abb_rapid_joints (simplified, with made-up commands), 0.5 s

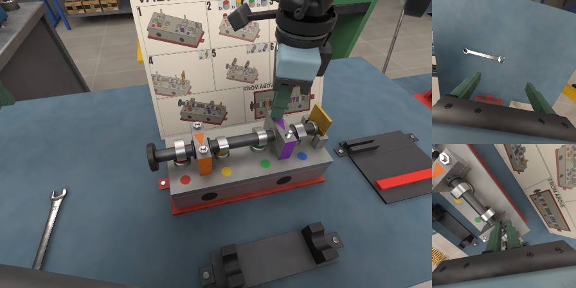R joints 158 17 -116 93 -55 76 158, 503 -60 987, 0 0 -100, 100 -7 0, 12. L joints 144 72 -79 125 116 -112 -11, 361 337 1038, -1 1 -100, 94 35 -1, 96. Torso joints 337. Base. Head 8 51. Camera 212 11 1231, 62 8 -78, 13 -99 0
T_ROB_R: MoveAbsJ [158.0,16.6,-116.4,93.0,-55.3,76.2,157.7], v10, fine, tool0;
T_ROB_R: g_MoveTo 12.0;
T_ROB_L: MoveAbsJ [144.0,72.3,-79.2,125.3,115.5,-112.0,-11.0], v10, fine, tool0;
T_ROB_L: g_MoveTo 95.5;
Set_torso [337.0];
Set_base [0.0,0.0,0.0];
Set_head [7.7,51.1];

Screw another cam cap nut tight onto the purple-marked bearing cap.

T_ROB_R: MoveAbsJ [154.3,18.0,-111.3,93.1,-59.7,79.8,130.0], v50, fine, tool0;
T_ROB_R: g_MoveTo 27.0;
T_ROB_L: MoveAbsJ [143.9,72.4,-79.2,125.4,115.5,-112.0,-11.1], v10, fine, tool0;
Set_base [0.0,-0.1,0.0];
